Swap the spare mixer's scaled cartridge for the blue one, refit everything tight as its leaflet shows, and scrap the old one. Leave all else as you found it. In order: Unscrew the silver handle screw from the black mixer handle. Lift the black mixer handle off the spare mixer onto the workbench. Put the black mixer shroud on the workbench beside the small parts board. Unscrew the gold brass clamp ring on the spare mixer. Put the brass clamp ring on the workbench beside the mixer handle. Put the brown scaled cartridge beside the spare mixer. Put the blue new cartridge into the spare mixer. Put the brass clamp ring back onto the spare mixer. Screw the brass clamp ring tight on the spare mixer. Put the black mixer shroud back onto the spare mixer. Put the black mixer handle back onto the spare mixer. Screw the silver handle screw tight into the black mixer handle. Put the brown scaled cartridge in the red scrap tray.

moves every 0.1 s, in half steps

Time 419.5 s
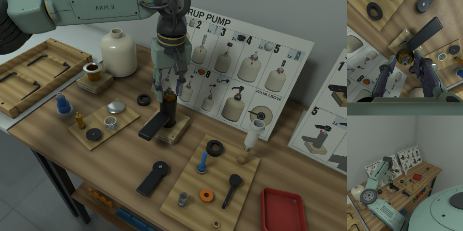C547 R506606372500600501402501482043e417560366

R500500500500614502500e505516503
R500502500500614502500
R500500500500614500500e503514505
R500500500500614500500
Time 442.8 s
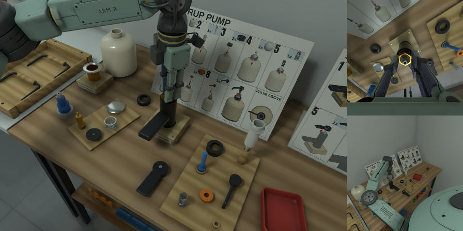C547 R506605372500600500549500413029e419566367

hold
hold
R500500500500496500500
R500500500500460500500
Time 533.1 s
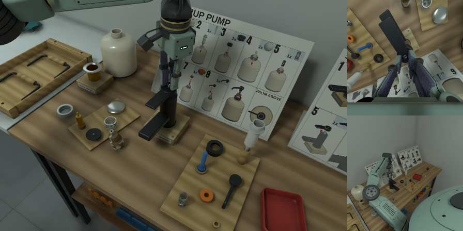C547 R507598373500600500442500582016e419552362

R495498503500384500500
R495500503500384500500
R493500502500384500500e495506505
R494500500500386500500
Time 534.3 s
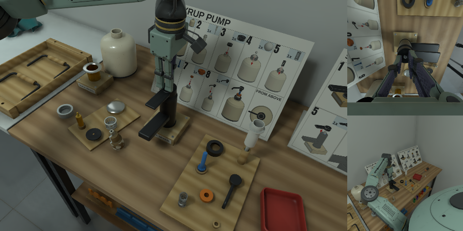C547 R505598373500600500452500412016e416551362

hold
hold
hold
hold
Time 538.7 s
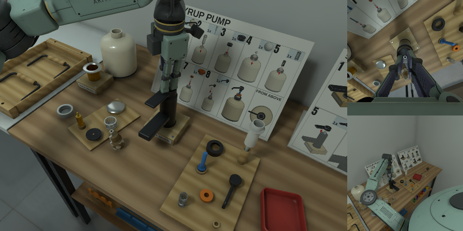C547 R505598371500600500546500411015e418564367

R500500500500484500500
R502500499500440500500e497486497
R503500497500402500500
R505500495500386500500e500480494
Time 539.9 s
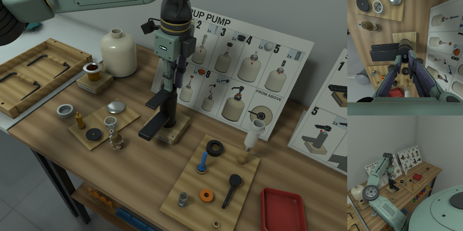C547 R507598371500600500546500589016e419553362

R502500507500386498500
R498500508500384500500
R499500506500384500500e501506502
R499498506500386500500
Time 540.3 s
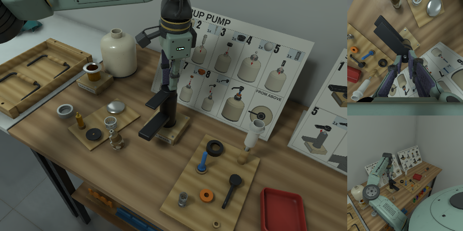C547 R507598373500600501461499592016e419552362

R497500505498384500500
R495500503500382500500e495502503
R493498502500384500500
R493500502500386500500
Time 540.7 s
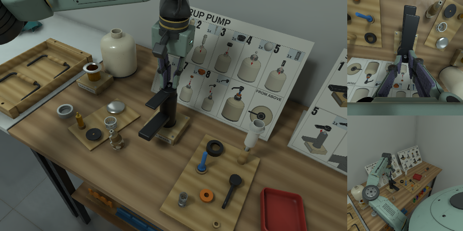C547 R506597374500600500404500529016e418552362

R494500500500384500500e493502502
R494498499500384500500
R494500499500384500500e493504504
R495502497500384500500
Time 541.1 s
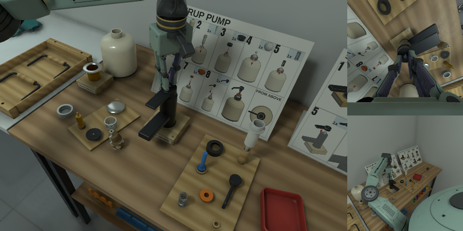C547 R505597373500600500418500443016e417552363

R495502495500400500500
R499500498500442500500
R500500500
hold
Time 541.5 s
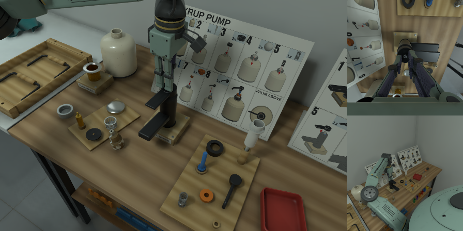C547 R504598373500600500453500412016e416551362

hold
R500500498500500500500
R500500500500500500484
R500500500
hold
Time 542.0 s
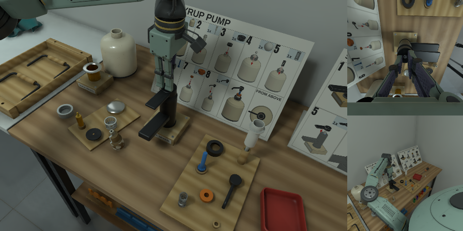C547 R504598373500600500452500412010e416551362

hold
hold
hold
R500500500500502500500
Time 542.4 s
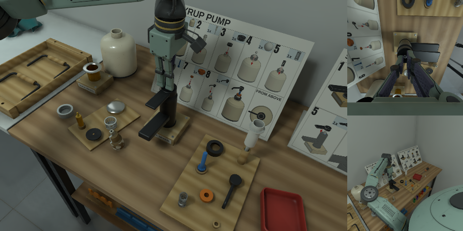C547 R504598373500600500452500412008e416551363

R502500500500536500500
R503500503500582500500e507516506
R505500503500608500500
R505500503500614500500e511522507
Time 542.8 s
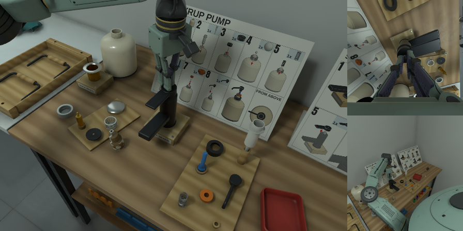C547 R505598374500600500415500447007e417555364

R506500501500616500500
R506500500500614500500e509518504
R507500498500616500500
R507500498500616500500e510516502
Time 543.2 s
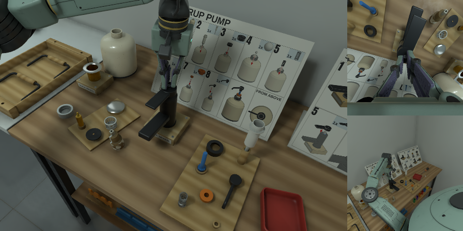C547 R506598374500600500405500532007e419559365

R505500495500616500500
R505500495500616500500e507514504
R503500495498616500500
R503502495498614500500e503512503
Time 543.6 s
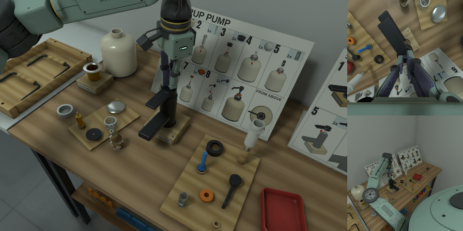C547 R507598373500600500465500594007e421563365

R501502494500616500500
R500500494500618500500e496494499
R498502493500616500500e492486498
R498502493500614500500
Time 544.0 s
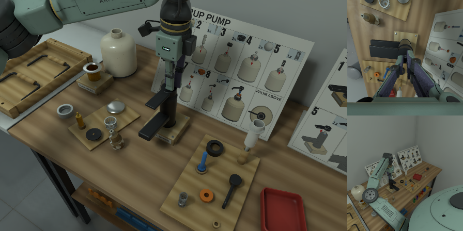C547 R507598371500600500551500586007e421562365

R497502495500614500500e499514506
R495500497498614500500e494492500
R494502499498614500500e489490501
R494502499500618500500
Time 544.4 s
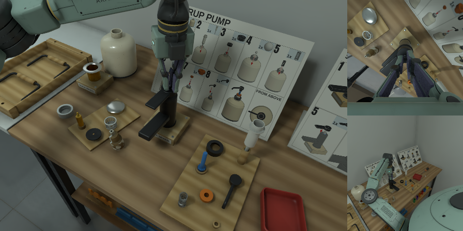C547 R506598371500600500599500516007e419562366

R494502500500616500500e501510504
R496502501500618500500e492492500
R495502503500616500500e492490500
R497502503500614500500
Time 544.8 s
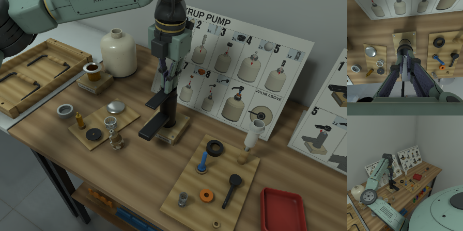C547 R505598371500600500575500434007e418562366

R497502503500582500500
R500502502500532500500e502502500
hold
hold
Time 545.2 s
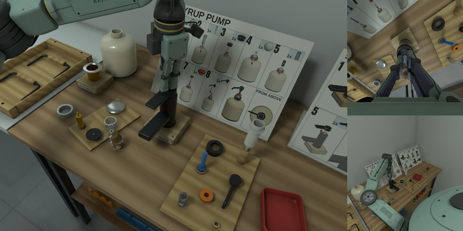C547 R504598371500600500546500411007e418564367

R500502500500500500515
R500502500500500500508
R500500500
hold
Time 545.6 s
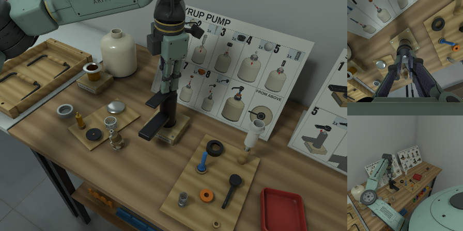C547 R505598371500600500546500411015e418564367

R500500500500498500500
R500500498500464500500
R503500497500418500500e499486498
R505498497500390500500
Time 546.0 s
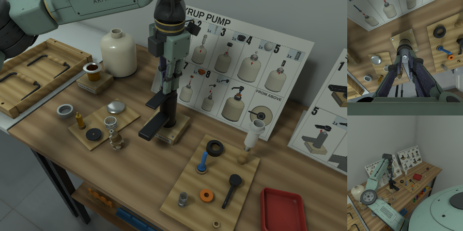C547 R505598371500600500570500429016e418562366

R505498497500384500500e501480494
R507500498500382500500
R506498500500384500500e502480492
R506500501500386500500
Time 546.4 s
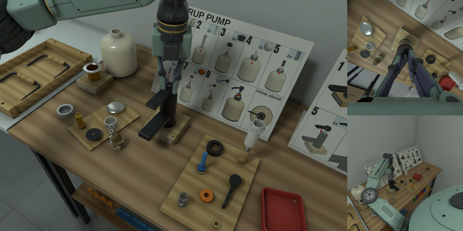C547 R506598371500600500600500509016e418558365

R506498501500382500500e502478490
R505500503500384500500
R505498503500382498500e501476490
R505500505500382498500
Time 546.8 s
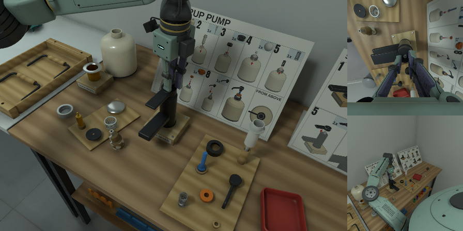C547 R507598371500600500556500583016e419554363

R502500507500382500500
R500500506500384500500
R499500506500384500500
R497498505500382500500e498500501
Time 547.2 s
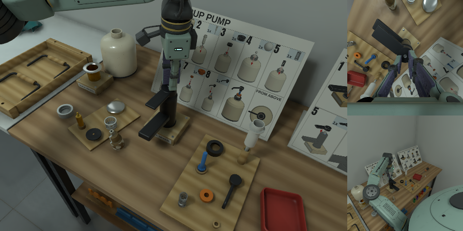C547 R507598372500600500472499596016e419552362

R497500505500382500500
R497500505500384500500
R495500505500384500500e495508505
R493500502500384498500
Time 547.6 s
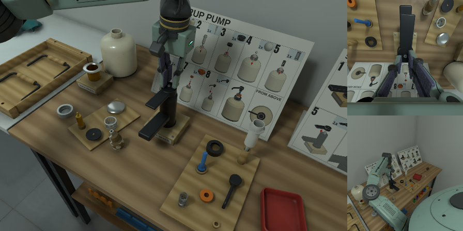C547 R507597374499600500408499539016e419552362

R494502500500384500500
R494498499500384500500e495502503
R494498499500384500500
R494502499500384500500e493502502
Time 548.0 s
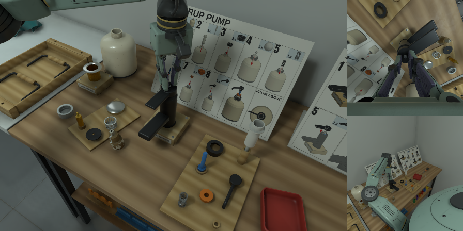C547 R505597373500600500411500454016e417552363

R495502497500382500500
R497502495500418500500
R499500498500466500500
hold
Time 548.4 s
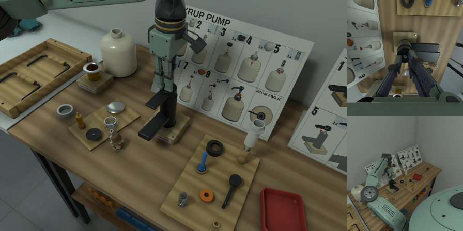C547 R504598373500600500453500412016e416551362

hold
hold
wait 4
R500498500500500500484
hold
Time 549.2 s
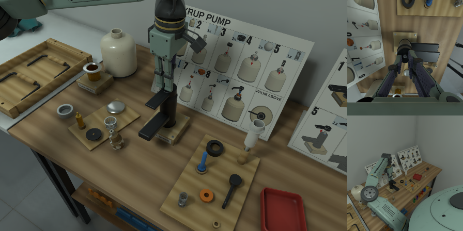C547 R504597373500600500452500412013e416551362

hold
hold
hold
hold
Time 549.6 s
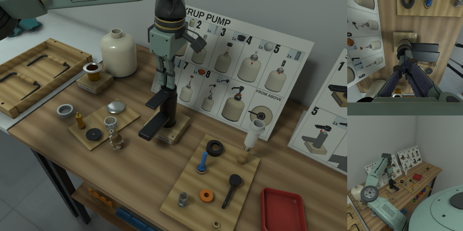C547 R504597373500600500452500412000e416551362

R502502500500514500500
R503502503500558500500
R505502505500600500500
R505504503500612500500e508522508
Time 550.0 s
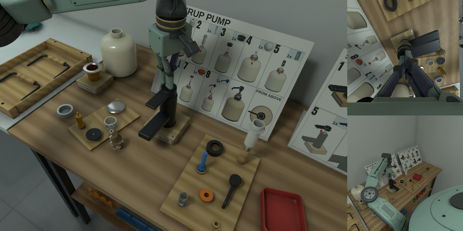C547 R505597373500600500415500448000e417555364

R505504503500606500500
R504504501500560500500
R502504500500518500500
hold
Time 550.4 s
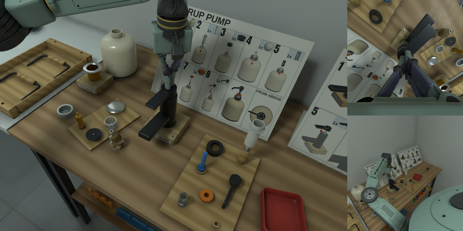C547 R506597374500600500401500483000e418557364

hold
R500500500500500500500
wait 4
R500500500500500500516
hold
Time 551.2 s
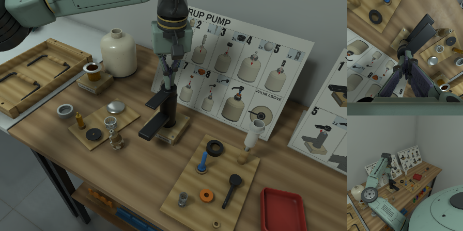C547 R506597374500600500401500483000e418557364

hold
hold
hold
hold
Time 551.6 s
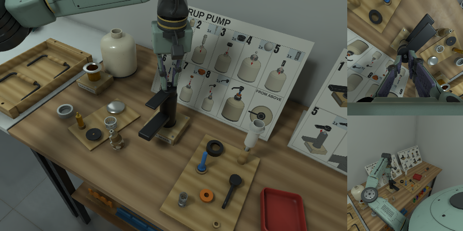C547 R506597374500600500401500483016e418557364

R500500500500496500500
R498496500500470500500
R496496501500438500500
R496498499500422500500e493482494
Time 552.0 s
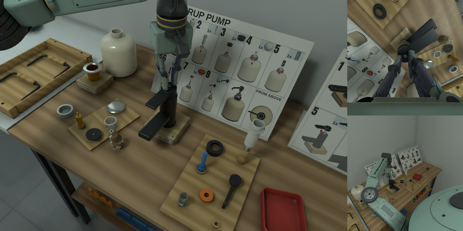C547 R505597374500600500408500460016e418557364

R497500497500422500500
R497500497500420500500
R497502497500426500500e493486496
R498502500500452500500
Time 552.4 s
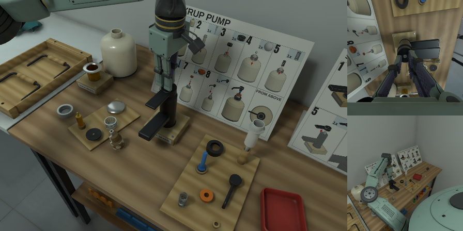C547 R504597373500600500446500416016e416553363

R500502500500482500500
hold
hold
R500500498500500500484
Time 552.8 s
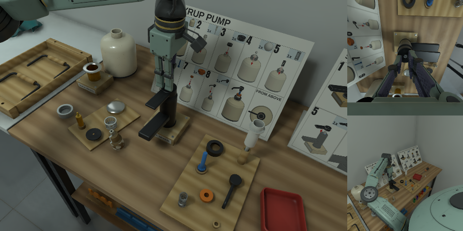C547 R504597373500600500453500412016e416553363

hold
R500500500
hold
hold
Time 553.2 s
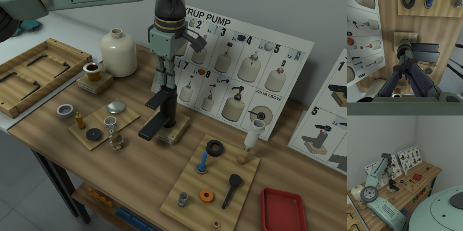C547 R504597373500600500453500412000e416553363

hold
hold
hold
R500500500500506500500
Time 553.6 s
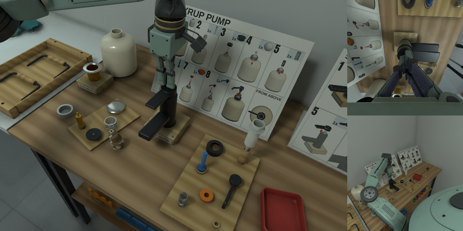C547 R504597373500600500453500412000e416553363

R501502502500546500500
R503504503500590500500e505516505
R505504503500610500500
R506504501500600500500
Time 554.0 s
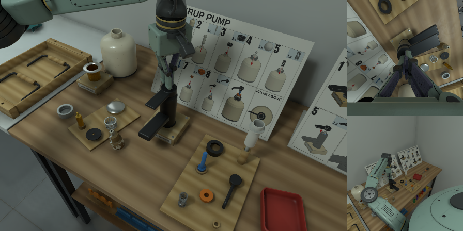C547 R505597373500600500409500459000e417556364

R502504500500550500500
R500504500500514500500
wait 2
R500500500500500500500
hold
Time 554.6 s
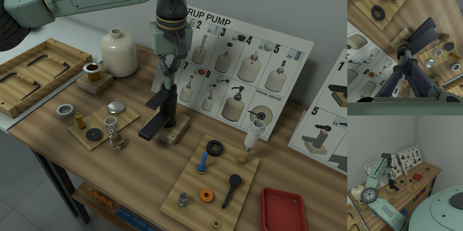C547 R505597373500600500404500472000e418558365

hold
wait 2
R500500500500500500516
hold
hold
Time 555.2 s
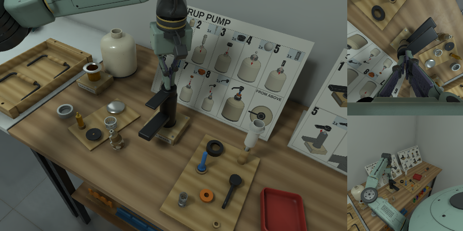C547 R505597373501600500404501472004e418558365

hold
hold
hold
R500498500500490500500
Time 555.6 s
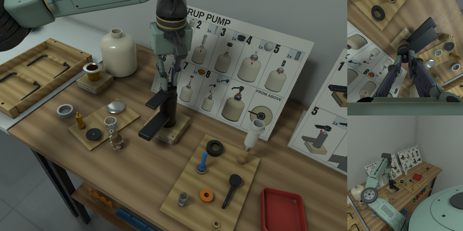C547 R505597373500600500404500472016e418558365

R498496501500450500500
R496498501500414500500e495482495
R494502499500398500500
R497502495500408500500
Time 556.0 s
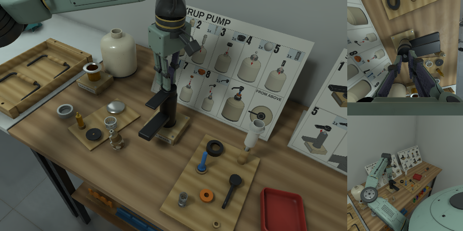C547 R505597373500600500433500426016e417555364

R499502498500444500500
hold
R500500500500498500500
hold
R500500500500500500484
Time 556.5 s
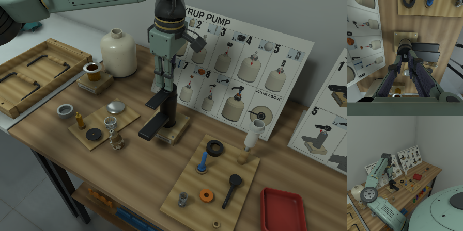C547 R504597373500600500453500412016e416554364

hold
hold
hold
hold
